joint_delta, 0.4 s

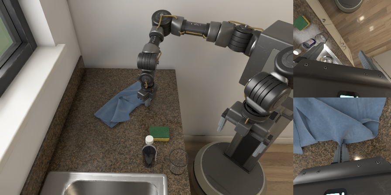R joints 98 67 -117 103 -70 -1 30, 436 -497 13, 0 0 -100, -100 -9 0, 2. L joints 143 -11 -140 84 -29 56 -166, 527 -3 308, 0 0 -100, 0 100 0, 110. Torso joints 794. Camera 974 50 850, -49 -50 -72, -72 69 1

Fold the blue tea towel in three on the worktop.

R501505500497500501492499 L500499500498500501500500
